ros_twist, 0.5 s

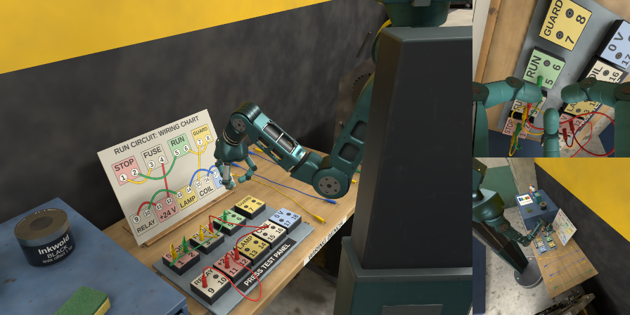R 260 353 159, -2 -3 -100, -73 -69 3, 24, tips 0 -21 136, 18 11 135, -17 10 135. Base. Camera -655 310 757, 87 3 -48, 1 -100 -4

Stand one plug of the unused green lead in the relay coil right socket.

twist: {linear: {x: 0.109, y: -0.107, z: -0.008}, angular: {x: 0.01, y: 0.01, z: -0.29}}
gripper: {position: 0.024}
thumb: {thumb_x: 0.000, thumb_y: -0.005, thumb_z: 0.006}
index: {index_x: 0.010, index_y: 0.006, index_z: 0.009}
middle: {middle_x: -0.013, middle_y: 0.008, middle_z: 0.010}
cmd_vel: {linear: {x: 0.000, y: 0.000}, angular: {z: 0.000}}
